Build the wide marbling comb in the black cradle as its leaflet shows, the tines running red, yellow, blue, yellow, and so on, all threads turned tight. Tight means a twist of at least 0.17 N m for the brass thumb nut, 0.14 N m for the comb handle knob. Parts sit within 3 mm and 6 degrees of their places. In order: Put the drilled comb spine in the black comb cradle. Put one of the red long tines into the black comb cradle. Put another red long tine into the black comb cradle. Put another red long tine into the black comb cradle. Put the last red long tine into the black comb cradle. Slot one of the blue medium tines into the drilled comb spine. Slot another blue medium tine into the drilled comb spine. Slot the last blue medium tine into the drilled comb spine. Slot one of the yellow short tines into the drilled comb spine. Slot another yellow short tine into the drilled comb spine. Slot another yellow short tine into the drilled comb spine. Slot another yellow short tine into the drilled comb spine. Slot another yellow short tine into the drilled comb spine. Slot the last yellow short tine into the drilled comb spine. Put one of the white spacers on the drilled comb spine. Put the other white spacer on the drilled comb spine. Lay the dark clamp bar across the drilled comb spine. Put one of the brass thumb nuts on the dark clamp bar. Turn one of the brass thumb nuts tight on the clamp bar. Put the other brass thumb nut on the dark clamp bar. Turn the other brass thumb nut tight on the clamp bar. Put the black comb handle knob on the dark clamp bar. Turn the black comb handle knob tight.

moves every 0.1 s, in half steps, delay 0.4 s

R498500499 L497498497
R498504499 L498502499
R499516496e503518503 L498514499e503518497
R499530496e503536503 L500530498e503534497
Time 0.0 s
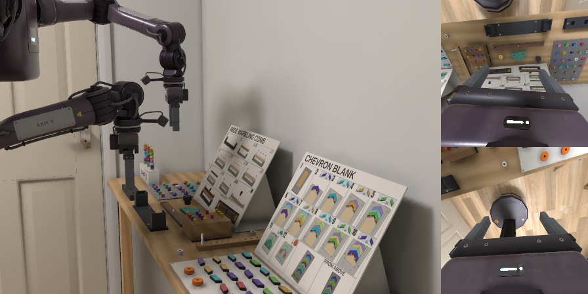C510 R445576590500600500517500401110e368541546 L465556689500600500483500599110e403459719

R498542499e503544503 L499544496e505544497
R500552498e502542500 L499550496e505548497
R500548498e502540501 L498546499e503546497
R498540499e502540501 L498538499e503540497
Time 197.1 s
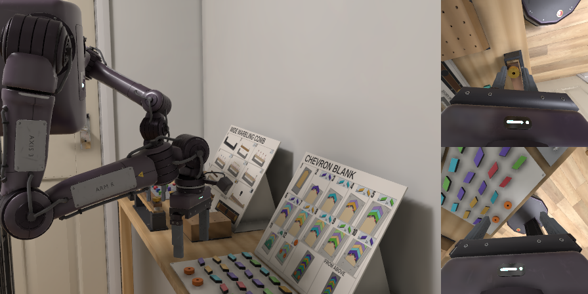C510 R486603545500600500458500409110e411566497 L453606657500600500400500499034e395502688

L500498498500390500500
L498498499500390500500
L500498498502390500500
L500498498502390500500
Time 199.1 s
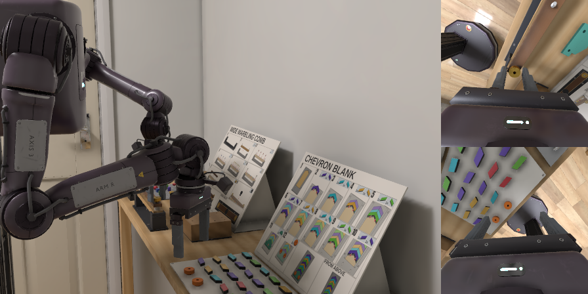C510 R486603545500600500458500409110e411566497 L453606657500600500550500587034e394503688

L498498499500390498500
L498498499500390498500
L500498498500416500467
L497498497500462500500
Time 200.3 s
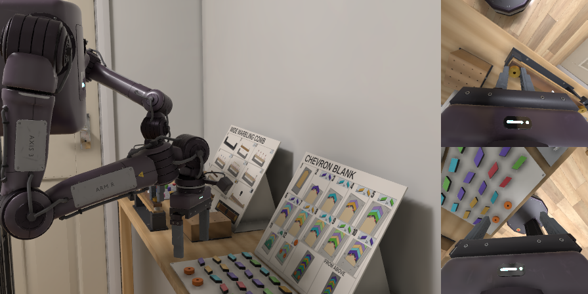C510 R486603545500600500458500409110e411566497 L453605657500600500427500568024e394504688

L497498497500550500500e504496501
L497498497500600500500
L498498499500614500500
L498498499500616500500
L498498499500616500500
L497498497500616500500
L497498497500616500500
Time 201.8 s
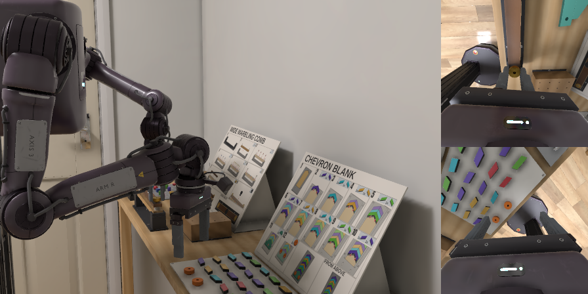C510 R486603545500600500458500409110e411566497 L453606657500600500600500499024e395503688

L497498497500618500500
L497498497500616500500
L497498497500616500500
L497498497500616500500
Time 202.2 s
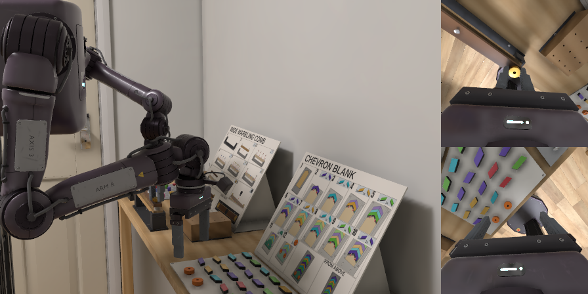C510 R486603545500600500458500409110e411566497 L453606657500600500561500421024e395503688

L498498499500616500500
L498498499500616500500
L498498499500616500500
L498498499500618500500
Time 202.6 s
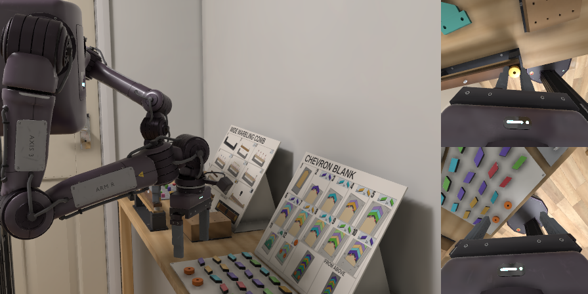C510 R486603545500600500458500409110e411566497 L453606657500600500466500406024e395502688

L498498499500608502510
L497498497500566502509
L499498496500522500500
hold
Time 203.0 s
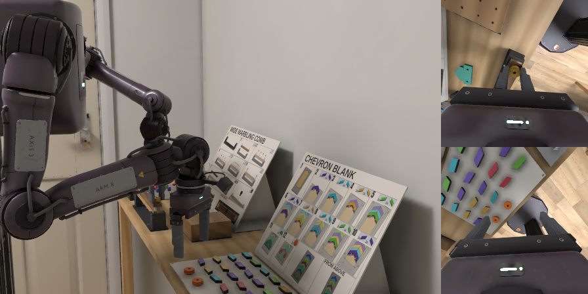C510 R486603545500600500458500409110e411566497 L453606657500600500409500458024e395502688

L497498497500500500500
hold
L500500498500492500500
L500500500500450500500
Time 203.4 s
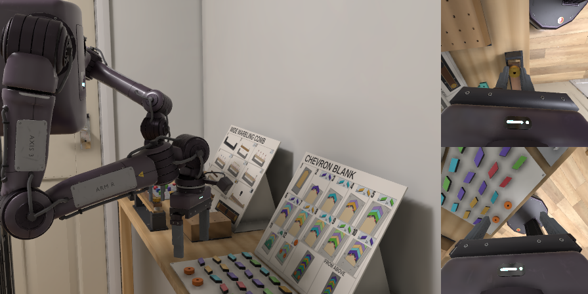C510 R486603545500600500458500409110e411566497 L453606657500600500401500487033e395503688

L500498498500406500500
L500498498500386500500
L497498497500384500500
L497498497502384500500
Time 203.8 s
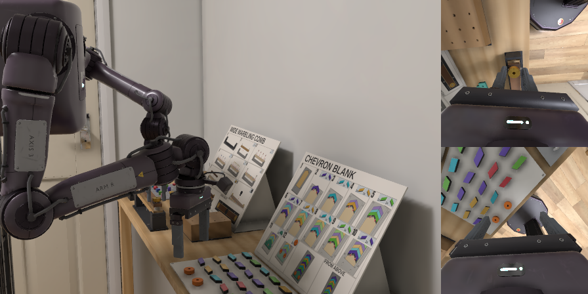C510 R486603545500600500458500409110e411566497 L453606657500600500404500470033e395503688

L500498498502384500500
L500498498500384498500
L498498499500384500500e500496502
L498498499500384500500
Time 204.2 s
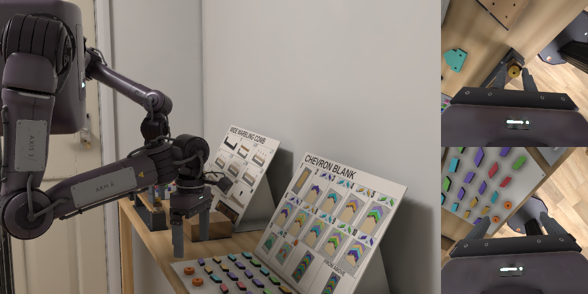C510 R486603545500600500458500409110e411566497 L453606657500600500462500407033e395503688

L500498498502382500500
L498498499500382500500
L500498498500384500500
L500498498500384500500
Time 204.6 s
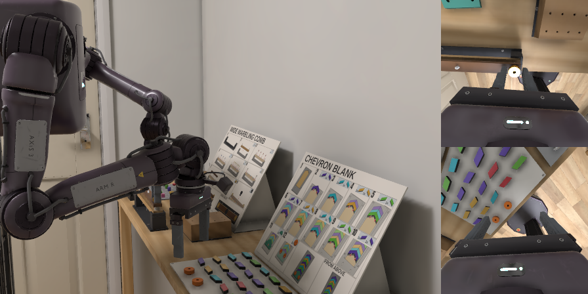C510 R486603545500600500458500409110e411566497 L453606657500600500549500413033e395503688

L497498497500384500500
L498498499500384500500
L498498499500384500500
L500498498500384500500
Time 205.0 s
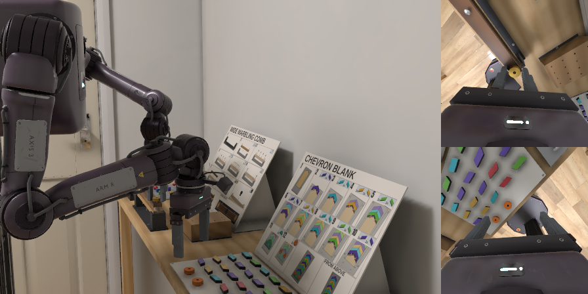C510 R486603545500600500458500409110e411566497 L453606657500600500599500485033e395503688

L500498498500384500500
L498500499500384500500
L497500497500384500500
L500498498500384500500
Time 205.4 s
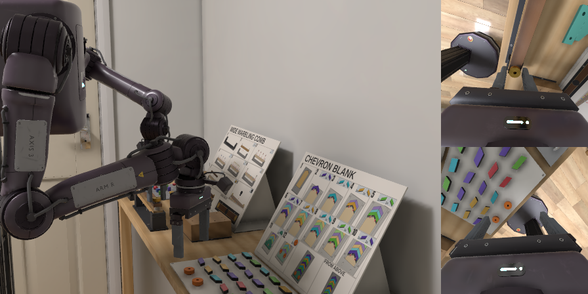C510 R486603545500600500458500409110e411566497 L453606657500600500566500575033e394503688

L500498498500384500500
L498498499500382500500
L498498499500390500467
L500498498500434500500
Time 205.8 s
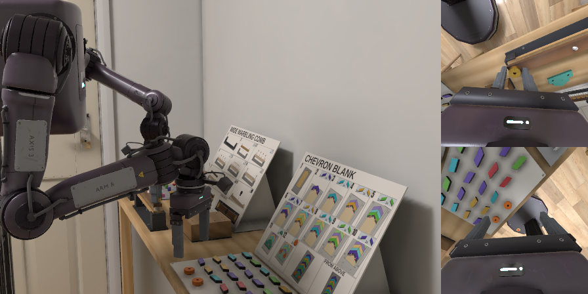C510 R486603545500600500458500409110e411566497 L453606657500600500493500600033e394504688

L499498496500478500500
hold
L498498499
hold
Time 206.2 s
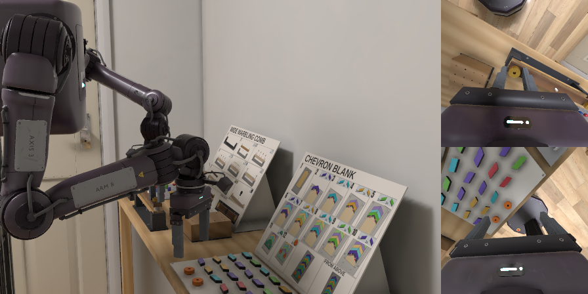C510 R486603545500600500458500409110e411566497 L453606657500600500428500569033e394504688

L498498499500508500500
L498498499500550500500
L498498499500596500500
L500498498500614500500
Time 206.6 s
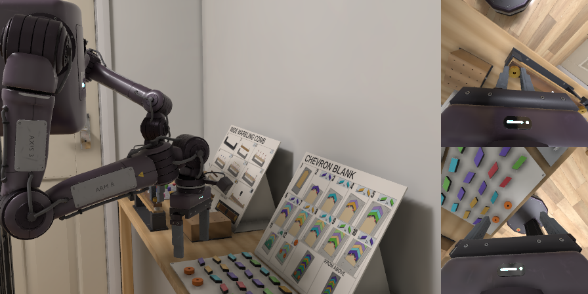C510 R486603545500600500458500409110e411566497 L453606657500600500427500568024e394504688

L500498498500616500500
L500498498500616500500
L500498498500616500500
L497498497500616500500
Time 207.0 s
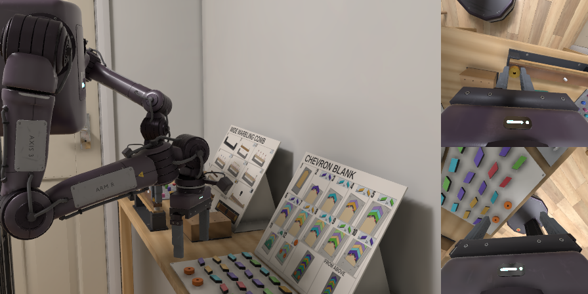C510 R486603545500600500458500409110e411566497 L453606657500600500490500599024e394504688

L497498497500616500500e505490503
L497498497500616500500
L497498497500618500500
L497498497500618500500
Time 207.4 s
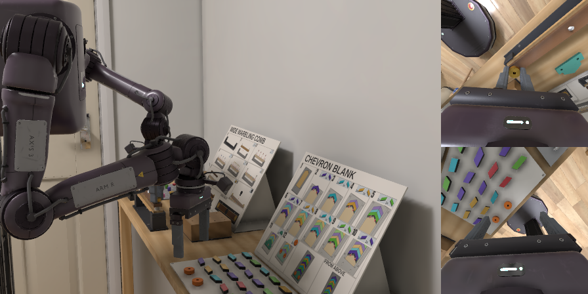C510 R486603545500600500458500409110e411566497 L453606657500600500571500570024e394504688

L497498497500616500500
L497498497500616500500
L497498497500616500500
L497498497500616500500
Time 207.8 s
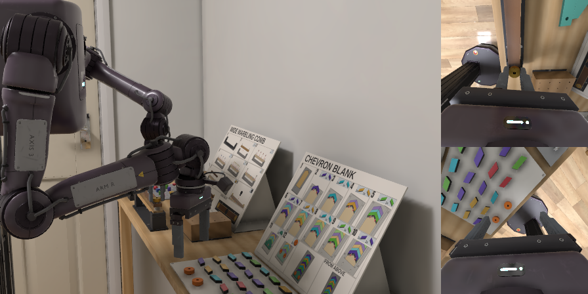C510 R486603545500600500458500409110e411566497 L453606657500600500600500499024e395502688

L497498497500616500500
L498498499500618500500
L498498499500616502500
L498498499500616502500
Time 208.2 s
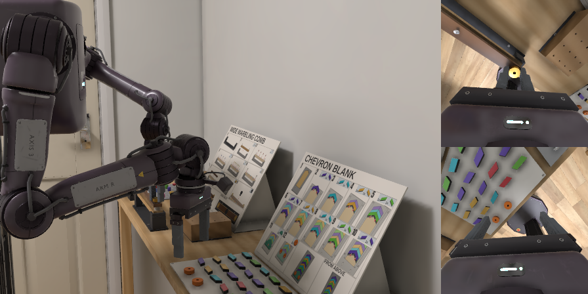C510 R486603545500600500458500409110e411566497 L453606657500600500552500415024e395502688

L498498499500616500500
L498498499500616500500
L498498499500616500500
L498498499500618500500
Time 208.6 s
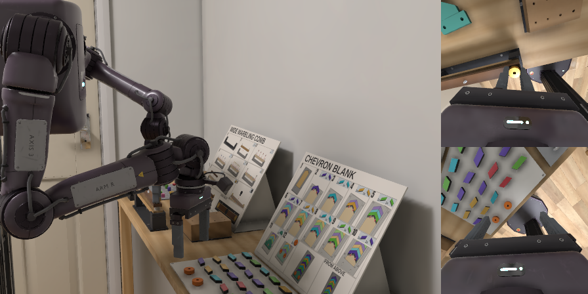C510 R486603545500600500458500409110e411566497 L453606657500600500476500403024e395502688

L497498497500608500510
L497498497500566500509
L498498499500522500500
hold
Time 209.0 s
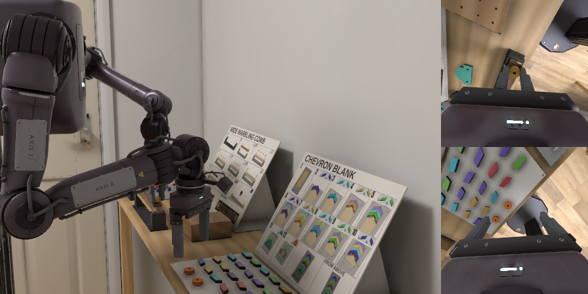C510 R486603545500600500458500409110e411566497 L453606657500600500405500468024e395502688

hold
L500498498500500500500
hold
hold
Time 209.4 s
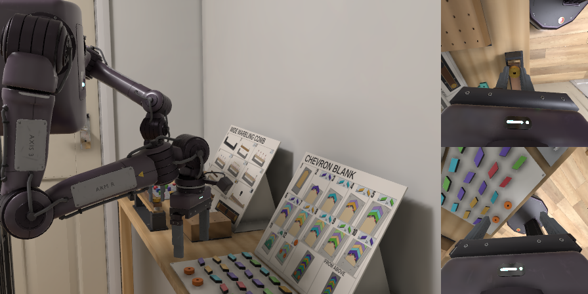C510 R486603545500600500458500409110e411566497 L453606657500600500401500487033e395502688

hold
L497498497500450500500
L497498497500400500500
L500498498500384500500
L500498498500384500500
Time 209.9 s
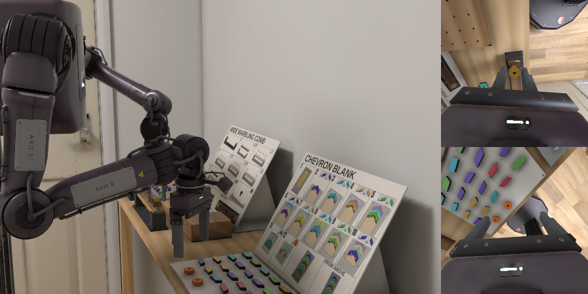C510 R486603545500600500458500409110e411566497 L453606657500600500402500481033e395502688

L500498498500384500500
L500498498500384500500
L497500497500384500500
L497500497502384500500
